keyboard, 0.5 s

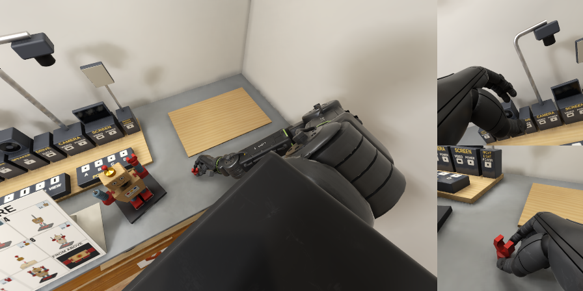R -89 668 301, -54 80 -25, -42 0 91, 8, tips 12 25 105, 13 54 106, 6 37 56, -8 35 50, -18 34 46. L -507 316 178, -1 86 51, 63 40 -67, 35, tips 13 -15 104, 20 -63 105, 5 -63 106, -8 -33 55, -18 -33 50. Base. Head -43 57. Camera 1530, 0 84 54, 100 0 0

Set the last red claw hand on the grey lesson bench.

R> a1 f14 s3 q1 x8
